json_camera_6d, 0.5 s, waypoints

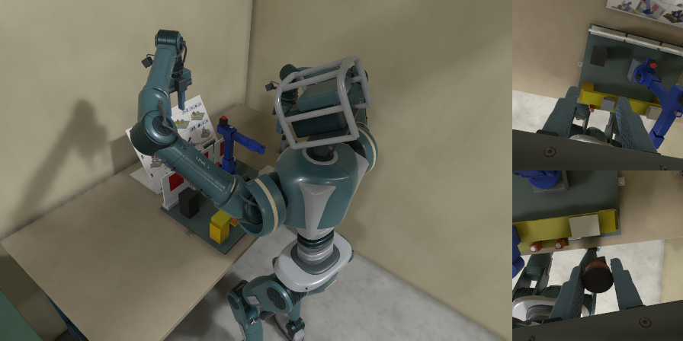R 98 -165 1224, -9 75 66, 50 -54 68, 31. L -256 -194 1015, -9 75 65, 59 -49 64, 44. Base. Camera 1029, 9 -75 -65
{"right": {"position": [0.098, -0.165, 1.224], "rotation": [-0.863, -0.391, 0.319, 0.496, -0.540, 0.680], "gripper": 0.031}, "left": {"position": [-0.256, -0.194, 1.015], "rotation": [-0.802, -0.443, 0.402, 0.591, -0.485, 0.644], "gripper": 0.044}, "base": [0.000, 0.000, 0.000]}

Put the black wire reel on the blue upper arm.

{"right": {"position": [0.008, -0.210, 1.166], "rotation": [-0.826, -0.431, 0.364, 0.555, -0.508, 0.659], "gripper": 0.027}, "left": {"position": [-0.256, -0.194, 1.016], "rotation": [-0.801, -0.444, 0.401, 0.591, -0.487, 0.643], "gripper": 0.044}, "base": [0.000, 0.000, 0.000]}
